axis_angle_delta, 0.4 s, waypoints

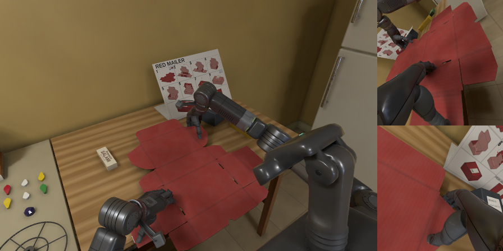R 718 -123 887, -23 4 -97, 96 -15 -23, 77, tips 15 1 124, 21 94 125, 4 92 125, -12 93 121, -28 94 107. L 446 197 844, 17 -2 -98, -39 91 -9, 96, tips 14 33 110, 21 -123 114, 4 -124 114, -13 -123 111, -28 -118 91. Base. Camera 31 328 1496, 70 -43 -57, -53 -85 -2

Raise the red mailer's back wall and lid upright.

right position: -1.4 0.1 4.8; rotation: 0.03 0.99 0.11 3.8; gripper: 7.5; thumb: 0.0 0.0 0.0; index: 0.0 -0.3 0.0; middle: 0.0 0.0 0.0; ring: 0.0 0.0 0.0; little: 0.0 0.0 0.0
left position: 0.3 0.0 -1.4; rotation: -0.95 -0.07 -0.30 2.4; thumb: 0.0 -0.6 0.4; index: 0.1 0.0 0.0; middle: -0.1 0.6 0.2; ring: 0.0 -0.1 -0.1; little: 0.0 -0.1 -0.1
base: 0.0 0.0 0.0
